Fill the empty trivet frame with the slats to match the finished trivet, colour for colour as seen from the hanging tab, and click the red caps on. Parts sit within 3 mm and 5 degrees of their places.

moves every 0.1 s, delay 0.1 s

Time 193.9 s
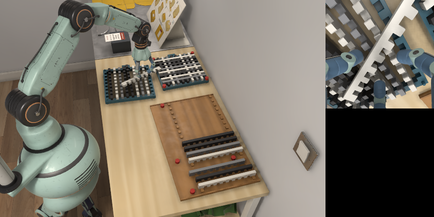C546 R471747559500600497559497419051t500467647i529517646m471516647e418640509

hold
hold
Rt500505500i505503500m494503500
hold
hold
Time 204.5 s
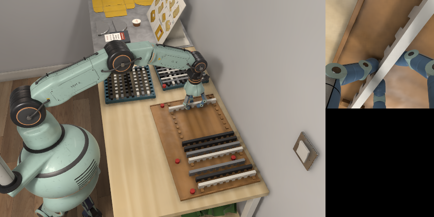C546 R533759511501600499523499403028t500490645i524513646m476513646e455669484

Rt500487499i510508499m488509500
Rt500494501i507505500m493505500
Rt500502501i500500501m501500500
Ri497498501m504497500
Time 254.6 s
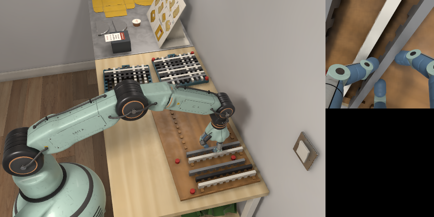C546 R550757444501600500477500597031t500491648i526516647m474516647e469667425

R500501500t500508497i494494499m505494499
Rt500508495i494493498m505493498
Rt500508494i496492497m504492497
hold
hold
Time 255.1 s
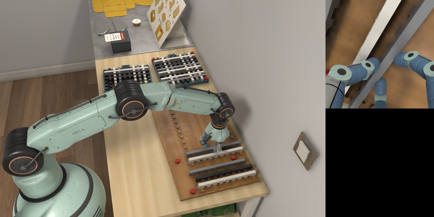C546 R550757444501600500477500597027t500491647i523515647m476515647e469667425

hold
R500490500
R499479501
R492473509
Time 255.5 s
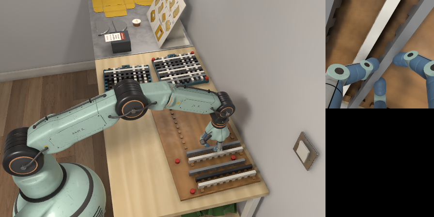C546 R550754444501600500477500597027t500491646i523514647m477514647e469666425

R482475519
R473481530
R467490537
R464495540500501500500
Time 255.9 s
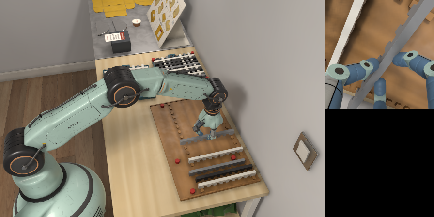C546 R540745456501600500477500597027t500491646i523514647m477514647e461653431

R463497541
R463499541
R464500540500501501500
R464500540
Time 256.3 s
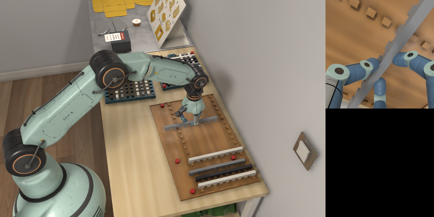C546 R524744475501600500478500598027t500491646i523514647m477514647e451646441

R463500540
R463499541
R464500540500501500500
R464500540
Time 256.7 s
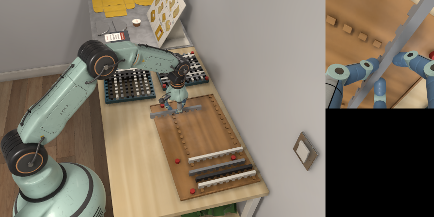C546 R510744490501600500479500598027t500491646i523514647m477514647e445644447

R464500540
R464500540500501501500
R464500541
R464500541
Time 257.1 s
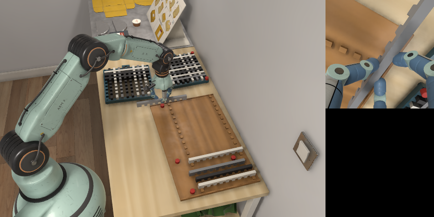C546 R495744508501600499480501598027t500491646i523514647m477514647e436644456

R464500540501501500500
R465500539
R463500541
R464500541
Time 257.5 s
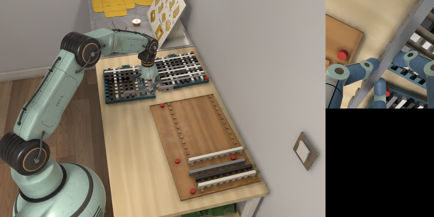C546 R479744526501600500481500598027t500491646i523514647m477514647e428646465

R464500541500501501500
R464501540
R465502539501501500500
R465504539
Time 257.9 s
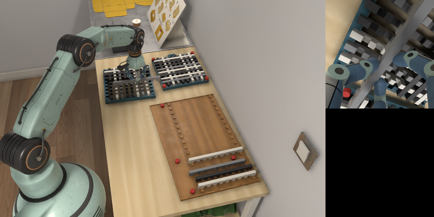C546 R464745544501600500482501598027t500491646i523514647m477514647e421653473

R470506534
R479511524
R488514513
R495509505
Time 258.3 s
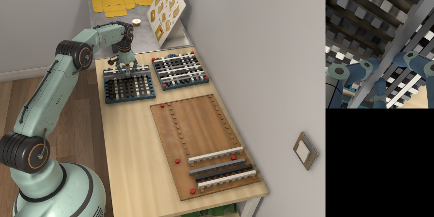C546 R453748557501600500483500598027t500491646i523514647m477514647e416663481

hold
R501500500
hold
hold
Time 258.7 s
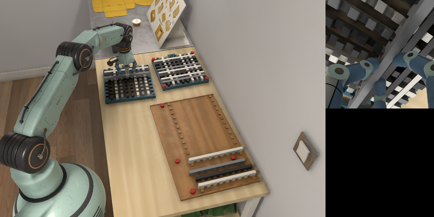C546 R452750558501600500483500598027t500491646i523514647m477514647e416665481

R502502501500501500500
R503504501500502500500
R502506500
R500507500
